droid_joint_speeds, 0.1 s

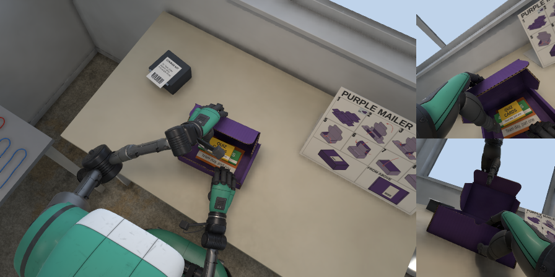R joints -23 1 -19 124 19 -5 -13, 439 -31 43, 71 40 -58, 63 0 78, 30, tips 15 25 124, 21 70 125, 4 70 125, -12 70 122, -30 72 110. L joints 59 16 -41 114 20 -102 52, 526 17 212, 15 -13 -98, -99 0 -15, 96, tips 15 13 123, 21 -107 123, 4 -106 125, -12 -107 122, -28 -105 102. Torso joints 240. Base. Camera 161 -154 1197, 31 17 -93, 45 -89 -1

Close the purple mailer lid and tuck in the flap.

[0.00, 0.00, 0.00, 0.00, 0.00, 0.00, 0.00, 0.69, 0.000, 0.000, 0.000, 0.000, 0.000, 0.000, 0.000, 0.000, 0.000, 0.000, 0.000, 0.000, 0.000, 0.000, 0.000, 0.03, -0.19, 0.14, -0.04, 0.37, -0.57, 0.05, 0.00, 0.000, 0.000, 0.000, 0.000, 0.000, 0.000, 0.000, 0.000, 0.000, 0.000, 0.000, 0.000, 0.000, 0.000, 0.000, 0.000, 0.000, 0.000, 0.00]
